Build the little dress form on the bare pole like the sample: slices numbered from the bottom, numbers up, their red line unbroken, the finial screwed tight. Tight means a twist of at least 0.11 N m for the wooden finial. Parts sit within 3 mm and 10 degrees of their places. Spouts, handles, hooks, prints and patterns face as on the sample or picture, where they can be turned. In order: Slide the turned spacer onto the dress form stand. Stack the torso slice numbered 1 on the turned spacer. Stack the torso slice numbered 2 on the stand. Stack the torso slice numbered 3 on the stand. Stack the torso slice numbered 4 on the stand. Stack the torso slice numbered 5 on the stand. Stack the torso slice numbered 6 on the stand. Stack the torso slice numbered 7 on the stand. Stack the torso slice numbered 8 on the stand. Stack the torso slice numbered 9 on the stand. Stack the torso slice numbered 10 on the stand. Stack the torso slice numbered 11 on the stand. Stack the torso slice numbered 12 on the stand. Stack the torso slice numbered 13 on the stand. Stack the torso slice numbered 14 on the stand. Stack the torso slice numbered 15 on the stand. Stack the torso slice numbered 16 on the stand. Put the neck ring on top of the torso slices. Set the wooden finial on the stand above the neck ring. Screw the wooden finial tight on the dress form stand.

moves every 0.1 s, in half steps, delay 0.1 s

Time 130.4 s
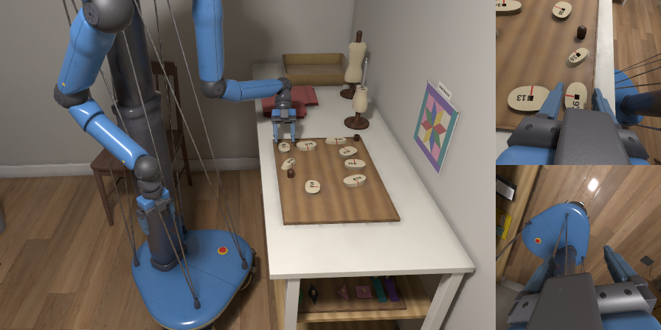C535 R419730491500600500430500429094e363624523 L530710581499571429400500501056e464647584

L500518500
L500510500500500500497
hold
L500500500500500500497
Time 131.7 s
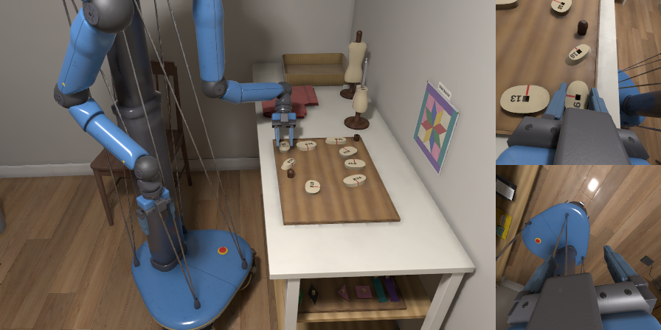C535 R419730491500600500430500429094e363624523 L531712580499571429400500501043e464647584

L527448528522478512500
L538458541530470520500
L546470548530464526500
L552472548526458526497
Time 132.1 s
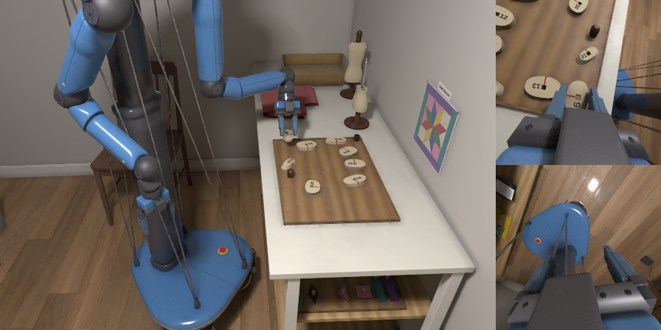C535 R419730491500600500430500429094e363624523 L536702586502581441401492485042e464647584

L554470547521452524500
L554468547513448521500
L555464544507446517500
L554458543505444513500
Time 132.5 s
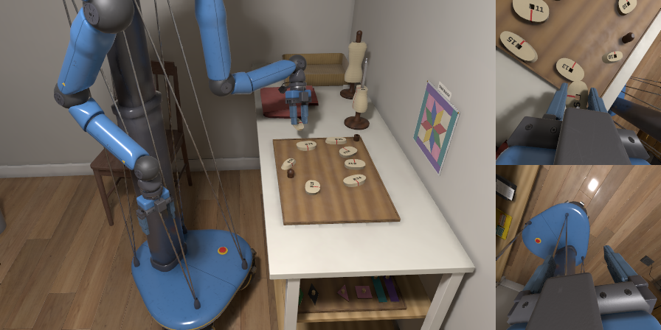C535 R419730491500600500430500429094e363624523 L548696597505590456416479450041e473647589

L556454542503444507500
L557454539501442502500
L556452537499442498500
L553452534500442496500
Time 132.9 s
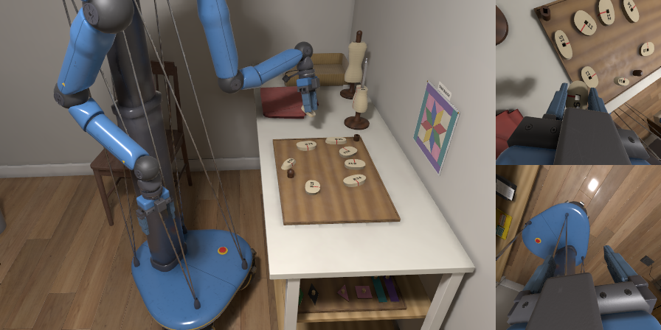C535 R419730491500600500430500429094e363624523 L560686606517591463447476419041e480646593

L552450533501444493500
L552450531503444490500
L550448532504442490500
L549448530506444489500
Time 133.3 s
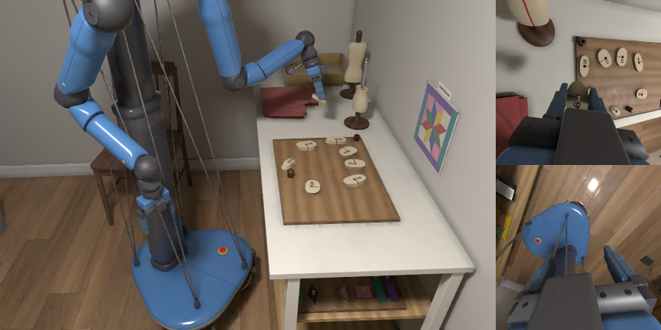C535 R419730491500600500430500429094e363624523 L572675614535590475486479403041e483646594

L548450528509444490500
L547450526511444489500
L547450526511444489500
L547448526511444491500
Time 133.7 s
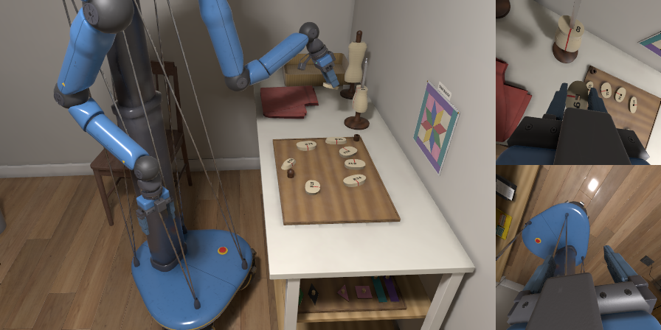C535 R419730491500600500430500429094e363624523 L583664620548588499526484405041e487645594

L545450525512444493500
L545450525513444495500
L545450525513444495500
L545450525514444497500
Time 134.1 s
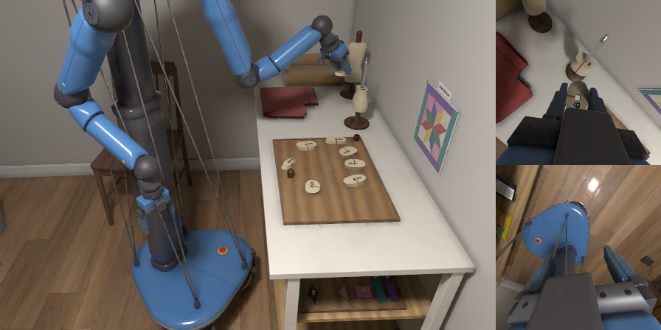C535 R419730491500600500430500429094e363624523 L593653626547584528563490423041e497642593

L545450525514444498500
L544448523514444498500
L541450522513444501500
L541452522512444502500
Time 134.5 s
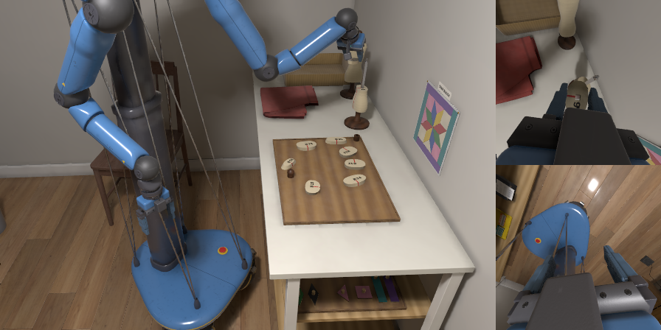C535 R419730491500600500430500429094e363624523 L603641631531578554590495456041e515634592

L541454520512448502500
L535460518512456502500
L527466513510464503500
L518476508505474502500
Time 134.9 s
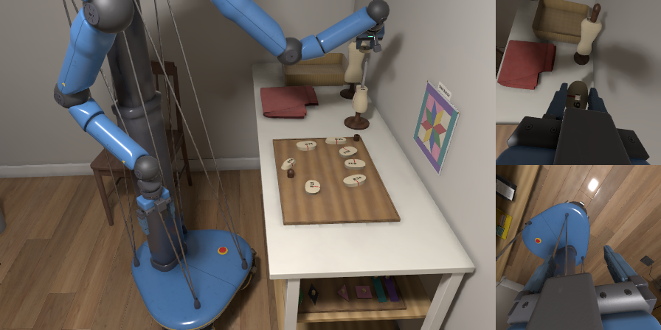C535 R419730491500600500430500429094e363624523 L612632636505573568600499494041e535618591

L511484506503484501500
L504492505
L501498502500498500500
hold
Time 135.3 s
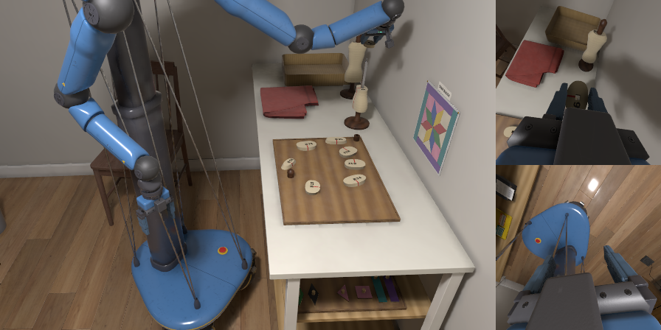C535 R419730491500600500430500429094e363624523 L615628637494571571600500508041e542609591

hold
hold
R500510500e501510502 L500510500e500510500
R500526500e501526502 L500526500e500526500
